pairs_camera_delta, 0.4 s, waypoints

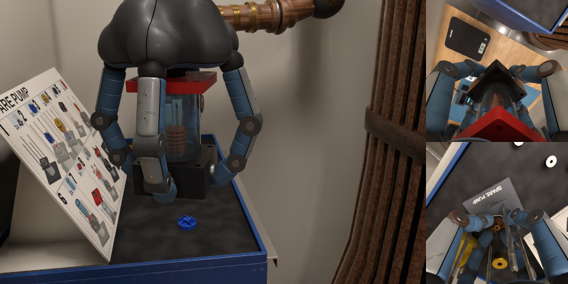R -109 -11 1023, 2 95 31, -99 5 -9, 25, tips 0 -22 178, 27 0 179, 0 23 179, -25 0 180. L -37 27 421, 2 95 31, 19 -31 93, 65, tips 0 41 179, 42 0 178, 0 -43 178, -43 1 178. Base. Camera 382, -2 -95 -31

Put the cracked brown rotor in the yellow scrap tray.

R: position x=+1 y=+0 z=+0 rotation rx=+0.0 ry=+0.2 rz=+0.1 grip=+20 thumb thumb_x=+0 thumb_y=-10 thumb_z=+0 index index_x=+8 index_y=+0 index_z=+0 middle middle_x=+0 middle_y=+10 middle_z=+0 ring ring_x=-9 ring_y=+0 ring_z=-1 | L: position x=+0 y=-1 z=+0 grip=-15 thumb thumb_x=+0 thumb_y=-25 thumb_z=-11 index index_x=-35 index_y=+3 index_z=-17 middle middle_x=-1 middle_y=+35 middle_z=-17 ring ring_x=+35 ring_y=+1 ring_z=-17 | base forward=+0 left=+0 turn_left=+0.0
